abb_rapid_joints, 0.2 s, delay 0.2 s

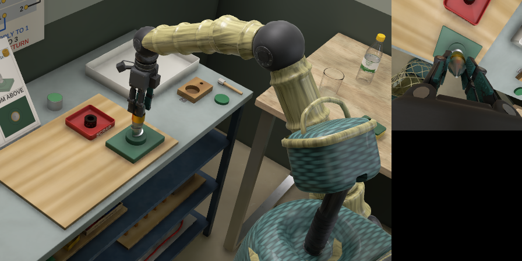R joints 148 -11 2 89 10 -58 158, 800 -88 168, 1 1 -100, 41 -91 -1, 33. Torso joints 512. Camera -334 827 1276, 54 -56 -63, -62 -77 16
MoveAbsJ [147.7,-11.2,2.4,89.1,10.2,-57.9,158.4], vmax, fine, tool0;
g_MoveTo 33.3;
Set_torso [511.8];

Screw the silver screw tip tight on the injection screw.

MoveAbsJ [147.7,-11.2,2.6,89.1,9.6,-57.7,157.2], vmax, fine, tool0;
g_MoveTo 46.4;
